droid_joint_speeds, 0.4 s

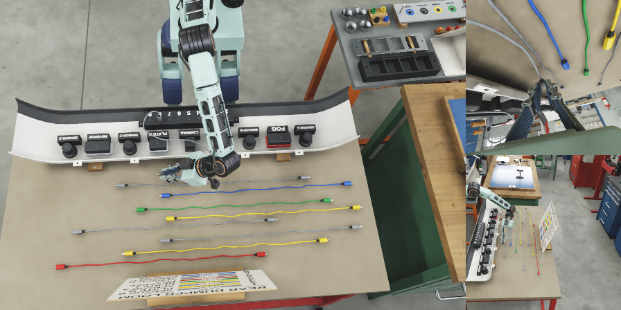R joints 3 60 14 73 -55 79 -41, 583 -134 35, -20 -68 -71, 96 -28 0, 14. Torso joints 386. Base. Camera 1132 -18 1397, -41 8 -91, 8 100 5

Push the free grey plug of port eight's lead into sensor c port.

[0.24, -0.48, 0.24, 0.11, 0.22, 0.08, -0.30, 1.00, -0.001, 0.000, 0.000, 0.000]
